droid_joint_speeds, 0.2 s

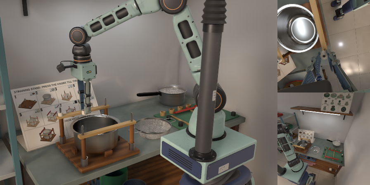R joints -51 18 -5 99 1 64 134, 352 340 1126, 0 -1 -100, -100 -3 0, 22. Torso joints 425. Base. Camera -656 798 1551, 77 -55 -32, -58 -82 1

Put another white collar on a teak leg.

[-0.23, 0.22, -0.16, 0.05, 0.09, -0.26, 0.03, 1.00, -0.001, 0.000, 0.000, 0.00]
